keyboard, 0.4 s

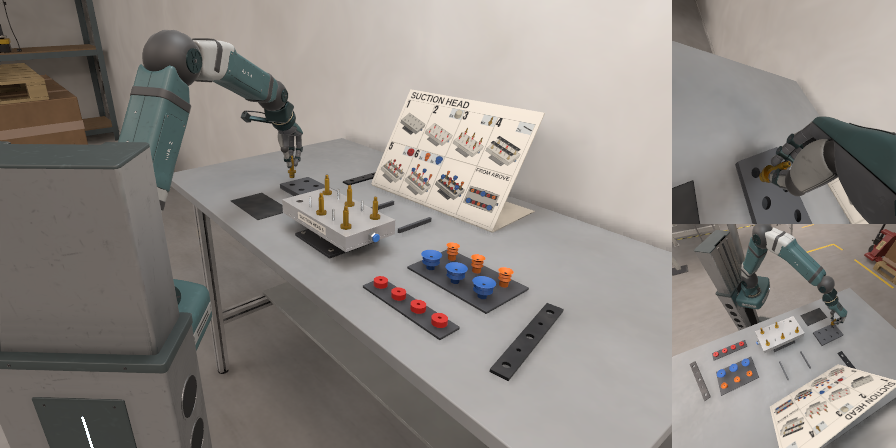R -129 422 1302, 0 100 0, 38 0 93, 4, tips 16 36 124, 24 55 125, 6 55 125. Base. Camera 511, 0 43 90, 100 1 0

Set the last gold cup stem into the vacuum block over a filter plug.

> d13 r28 s84 e5 x4 thumb 0 3 -1
